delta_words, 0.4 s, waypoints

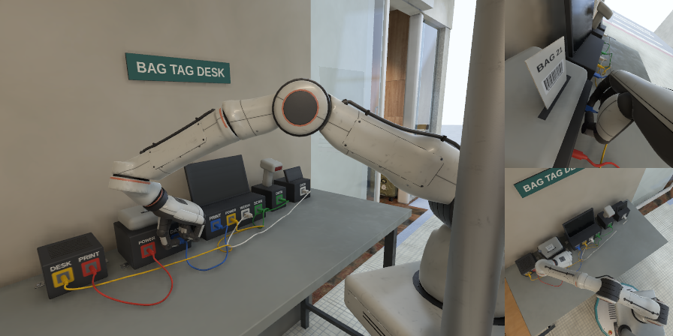R -230 385 758, -14 98 17, 78 0 62, 1, tips 21 50 153, 26 81 156, 9 64 89, -15 61 79, -31 60 72. Base. Camera 1268, -1 20 98, 100 5 0

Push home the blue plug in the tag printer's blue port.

R right 0 tipaway 0 open 4t501497500i500502500m500500500r500500500l501499501 B500500500
